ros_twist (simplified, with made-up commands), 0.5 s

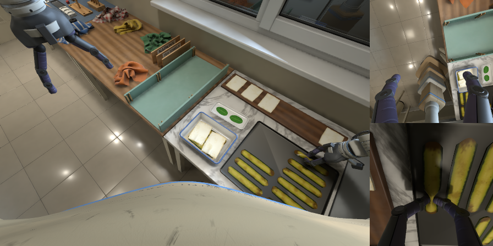R 268 -547 28, 12 13 -98, -73 69 0, 5, tips 0 -11 145, 0 11 145. L 378 268 397, 0 0 -100, 61 -79 -1, 126, tips 0 75 146, 0 -74 147. Base. Head 0 60. Camera 83 -2 663, 50 0 -87, 0 -100 0

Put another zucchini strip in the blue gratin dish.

right_twist: {linear: {x: 0.047, y: 0.069, z: 0.147}, angular: {x: 0.00, y: -0.02, z: 0.02}}
right_gripper: {position: 0.000}
right_thumb: {thumb_x: 0.000, thumb_y: 0.006, thumb_z: -0.002}
right_index: {index_x: 0.000, index_y: -0.005, index_z: 0.000}
left_twist: {linear: {x: 0.000, y: 0.000, z: 0.000}, angular: {x: 0.00, y: 0.00, z: 0.00}}
left_gripper: {position: 0.126}
left_thumb: {thumb_x: 0.000, thumb_y: 0.000, thumb_z: 0.000}
left_index: {index_x: 0.000, index_y: 0.000, index_z: 0.000}
cmd_vel: {linear: {x: 0.000, y: 0.000}, angular: {z: 0.000}}
head: {pan: 0.00, tilt: 0.00}
